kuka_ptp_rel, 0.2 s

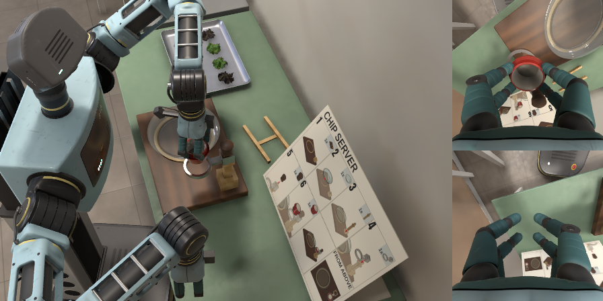R joints 142 77 -122 125 -71 99 130, 362 -301 200, 0 1 -100, -12 99 1, 18, tips 19 -17 131, 19 17 131, -19 17 131, -19 -17 131. L joints 127 25 -100 114 -58 84 165, 344 29 216, 2 2 -100, 16 99 2, 39, tips 19 27 130, 19 -28 131, -19 -27 131, -19 26 130. Torso joints 668. Base. Camera 455 -683 1200, -3 58 -81, 100 6 1

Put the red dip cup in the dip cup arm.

L: PTP_REL {A1 -0.03, A2 -0.16, A3 0.08, A4 0.05, A5 0.00, A6 -0.06, A7 0.21}
L: GRIP(24.4)
